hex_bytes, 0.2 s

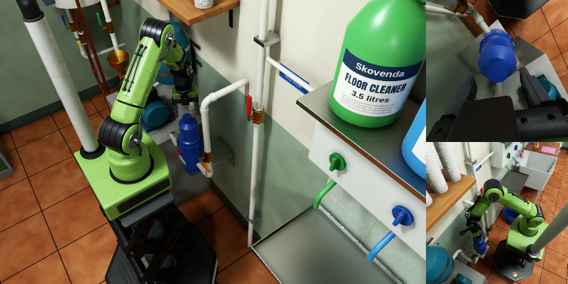R -158 1038 1110, 0 100 -1, -99 0 -13, 75. Camera 1371, -3 74 67, 100 5 0

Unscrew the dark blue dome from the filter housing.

81680D92380A7F196B800
